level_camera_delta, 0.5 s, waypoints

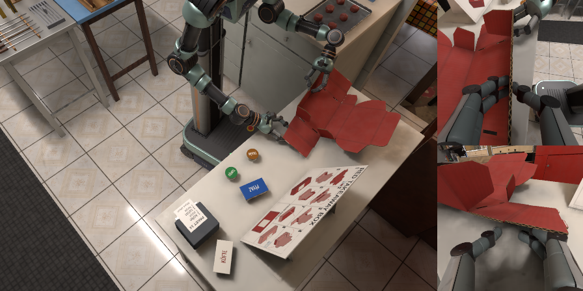R 317 1160 730, 92 37 -11, -12 0 -99, 26, tips 0 -22 145, 12 21 146, -12 21 146. L 435 1109 920, -34 70 -63, -81 12 57, 0, tips 0 7 142, 12 -7 144, -12 -7 145. Base. Camera 2024, 1 87 49, 100 -1 0

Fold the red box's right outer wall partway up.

R514498493492498508506t500497500i500505500m500503500 L496527503500501500500t500475484i500523487m500521488 B500500500
